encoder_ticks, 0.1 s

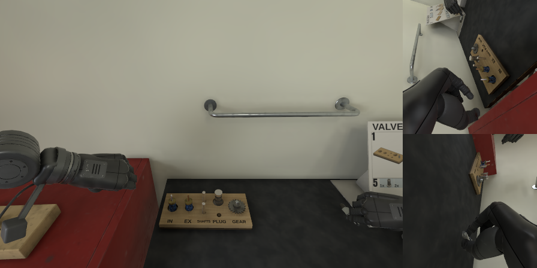R joints 56 71 -45 93 119 -56 -99, 544 -337 54, 58 12 -80, -5 99 11, 0, tips 15 36 124, 16 57 126, 7 45 63, -10 43 56, -22 42 51. L joints 93 79 -68 125 93 -55 -43, 470 262 168, 56 12 -82, -21 98 0, 9, tips 15 -30 124, 15 -64 126, 7 -44 74, -10 -40 66, -21 -39 60. Torso joints 190. Base. Head 9 20. Camera 164 13 500, 87 14 -48, 15 -99 -2
2684,2854,1537,3103,3396,1416,921,0,15,36,124,16,57,126,7,45,63,-10,43,56,-22,42,51,3102,2950,1275,3467,3109,1421,1561,9,15,-30,124,15,-64,126,7,-44,74,-10,-40,66,-21,-39,60,190,0,0,2048,2145,2277

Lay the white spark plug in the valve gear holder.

2702,2862,1529,3157,3375,1434,1045,0,16,48,120,18,45,122,7,45,63,-11,43,56,-22,42,51,3102,2950,1275,3467,3109,1422,1561,9,15,-30,124,15,-65,125,7,-43,74,-10,-40,66,-21,-39,60,190,0,0,2048,2145,2277
